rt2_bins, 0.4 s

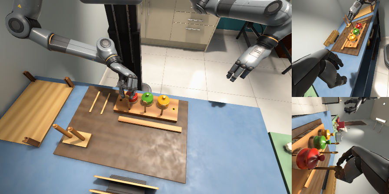R 463 91 152, 79 -3 -62, 22 94 24, 8, tips 16 29 124, 25 62 126, 6 44 68, -13 41 61. L 355 550 189, 0 1 -100, -72 70 1, 32, tips 17 -23 123, 26 -71 124, 6 -71 124, -13 -40 66. Base. Camera 785 184 631, -55 -2 -83, -4 100 0

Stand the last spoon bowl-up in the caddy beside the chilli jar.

0 128 128 123 128 128 128 255 128 128 128 128 128 128 128 128 128 128 128 128 128 128 128 128 128 128 171 128 128 128 128 128 128 128 128 128 128 128 128 128 128 128
